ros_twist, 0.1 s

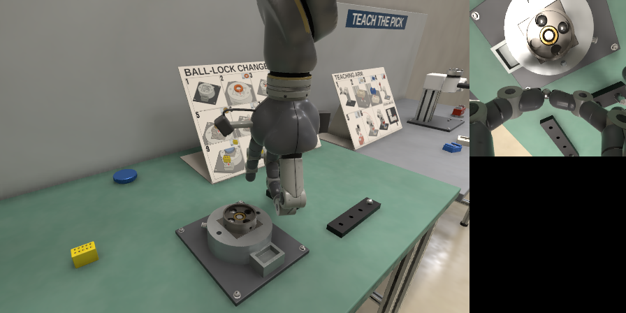R 537 55 86, 0 0 -100, 96 -28 1, 5, tips 0 -16 158, 30 97 175, 0 12 160, -30 99 175. Base. Camera 232 264 337, 83 -35 -43, -39 -92 1

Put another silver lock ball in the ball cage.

twist: {linear: {x: -0.001, y: 0.176, z: -0.015}, angular: {x: 0.05, y: 0.02, z: 0.14}}
gripper: {position: 0.000}
thumb: {thumb_x: 0.000, thumb_y: 0.000, thumb_z: 0.000}
index: {index_x: 0.000, index_y: -0.017, index_z: 0.007}
middle: {middle_x: 0.000, middle_y: 0.000, middle_z: 0.000}
ring: {ring_x: 0.000, ring_y: -0.038, ring_z: 0.022}
cmd_vel: {linear: {x: 0.000, y: 0.000}, angular: {z: 0.00}}
